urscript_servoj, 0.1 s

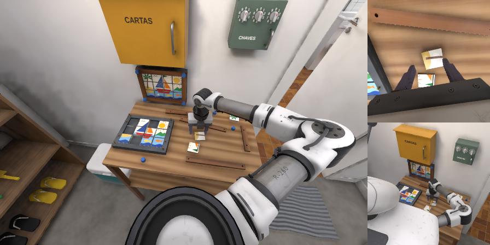R joints 64 96 -102 114 -89 76 47, 687 -66 49, 1 1 -100, 3 -100 -1, 66. Torso joints 643. Base. Camera 248 1 631, 65 1 -76, 2 -100 0
servoj([1.1193, 1.6841, -1.7826, 1.9823, -1.5486, 1.3194, 0.8198])
rq_move(102)
set_torso([0.643])
set_base([0.000, 0.000, 0.0000])

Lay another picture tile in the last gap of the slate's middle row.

servoj([1.1378, 1.6814, -1.7893, 1.9742, -1.5518, 1.3150, 0.7799])
